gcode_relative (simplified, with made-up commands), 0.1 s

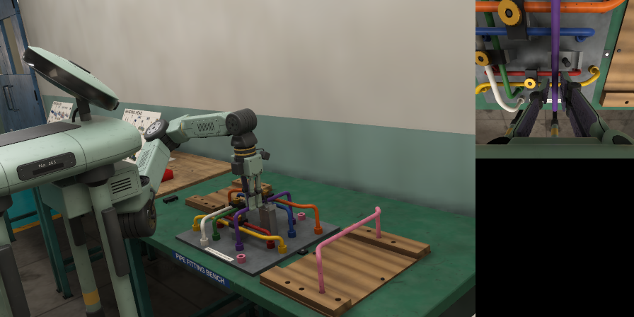R 546 -139 134, 0 0 -100, 0 -100 0, 19. Base. Camera -290 -1213 652, 58 77 -27, 77 -62 -13

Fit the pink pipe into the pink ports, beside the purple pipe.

G91 G1 X0.3 Y-1.1 Z13.4
